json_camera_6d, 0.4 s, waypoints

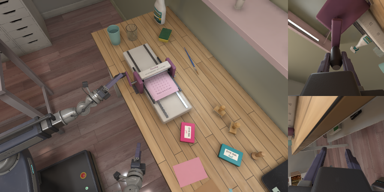R -25 269 860, 8 -47 88, 4 88 47, 44. L -121 -101 852, 73 -68 11, -30 -17 94, 26. Camera 1730, -2 -46 -89
{"right": {"position": [-0.025, 0.269, 0.860], "rotation": [0.996, 0.004, -0.094, 0.041, 0.883, 0.468], "gripper": 0.044}, "left": {"position": [-0.121, -0.101, 0.852], "rotation": [0.617, 0.716, 0.325, -0.296, -0.171, 0.940], "gripper": 0.026}}

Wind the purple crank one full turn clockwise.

{"right": {"position": [-0.025, 0.270, 0.860], "rotation": [0.996, 0.005, -0.094, 0.040, 0.882, 0.469], "gripper": 0.044}, "left": {"position": [-0.104, -0.075, 0.826], "rotation": [0.457, 0.621, 0.636, -0.394, -0.500, 0.771], "gripper": 0.022}}
